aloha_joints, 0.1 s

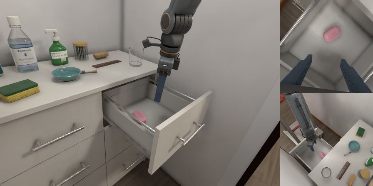R joints 18 46 110 -1 19 -48, 566 -172 190, 10 -3 -99, 52 -85 8, 77. Torso joints 709. Camera 248 284 492, 60 -63 -49, -70 -71 7
[0.306, 0.795, 1.914, -0.009, 0.326, -0.843, 0.60, 0.709]

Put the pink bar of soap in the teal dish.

[0.297, 0.813, 1.900, 0.001, 0.309, -0.685, 0.60, 0.709]
